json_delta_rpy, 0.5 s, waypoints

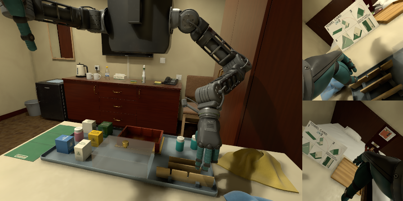R 629 -92 1212, 0 0 -100, 100 0 0, 96, tips 15 -12 123, 21 106 124, 4 106 125, -13 107 122. L 458 325 892, 6 0 -100, -100 1 -6, 12, tips 15 -33 125, 24 -60 126, 6 -60 126, -10 -40 66. Camera 862 239 1204, -94 -18 -30, -20 98 4

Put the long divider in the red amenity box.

{"right": {"position": {"x": -0.1, "y": -0.1, "z": 0.0}}, "left": {"position": {"x": -1.9, "y": -3.0, "z": -47.7}, "rotation": {"roll": 0.4, "pitch": -0.7, "yaw": -0.5}, "thumb": {"thumb_x": -0.1, "thumb_y": -0.1, "thumb_z": 0.0}, "index": {"index_x": 0.0, "index_y": 0.1, "index_z": 0.0}, "middle": {"middle_x": 0.0, "middle_y": 0.1, "middle_z": 0.0}, "ring": {"ring_x": 0.0, "ring_y": 0.1, "ring_z": -0.3}}}
